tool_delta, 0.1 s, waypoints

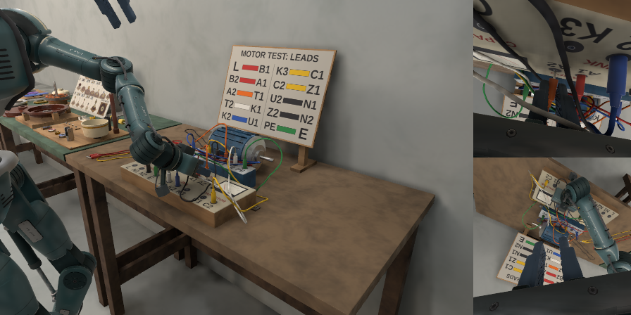R -203 -12 644, 31 87 38, -95 31 8, 20. L -91 379 847, 55 56 62, -75 -1 66, 11. Base. Camera 456, 0 37 93, 100 0 0

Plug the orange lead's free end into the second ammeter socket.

R500500501500500500501 L505500503500501500489 B500500500
